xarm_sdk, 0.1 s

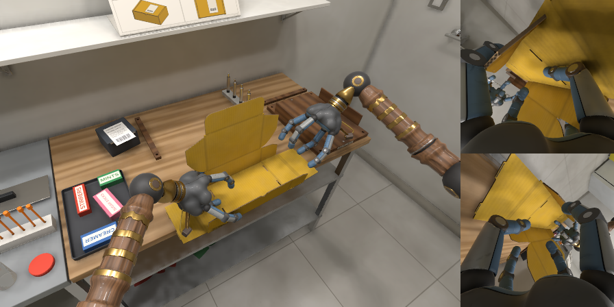R 722 -215 954, -3 72 -70, -2 70 72, 56, tips 0 -33 179, 78 0 185, 0 43 179, -76 0 185. L 709 94 890, 3 -77 -64, -2 64 -77, 54, tips 0 31 178, 90 0 179, 0 -42 179, -93 4 180. Base. Camera 263 338 1607, 60 -36 -72, -49 -87 3
right.set_servo_cartesian([722.5, -214.9, 954.5, 134.2, 0.0, -178.0])
right.set_gripper_position(244)
right.move_thumb(0.0, -32.6, 178.7)
right.move_index(78.2, 0.4, 184.7)
right.move_middle(-0.3, 43.1, 178.6)
right.move_ring(-75.6, 0.0, 184.9)
left.set_servo_cartesian([709.3, 94.4, 890.0, -129.5, 0.2, -177.9])
left.set_gripper_position(233)
left.move_thumb(0.0, 30.7, 178.3)
left.move_index(90.0, 0.5, 178.9)
left.move_middle(-0.3, -42.4, 178.8)
left.move_ring(-93.3, 4.3, 179.6)
base.move(0.0, 0.0, 0.0)

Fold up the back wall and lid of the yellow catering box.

right.set_servo_cartesian([722.7, -214.9, 954.2, 134.2, 0.0, -178.0])
right.set_gripper_position(242)
right.move_thumb(0.0, -32.4, 178.7)
right.move_index(90.2, 0.3, 182.7)
right.move_middle(-0.3, 42.9, 179.0)
right.move_ring(-88.6, 0.0, 182.9)
left.set_servo_cartesian([709.3, 93.2, 886.1, -129.1, -0.2, -177.8])
left.set_gripper_position(246)
left.move_thumb(0.0, 33.7, 179.3)
left.move_index(84.0, -0.5, 178.9)
left.move_middle(-0.3, -42.5, 178.7)
left.move_ring(-93.3, -4.7, 177.6)
base.move(-0.1, 0.0, 0.0)
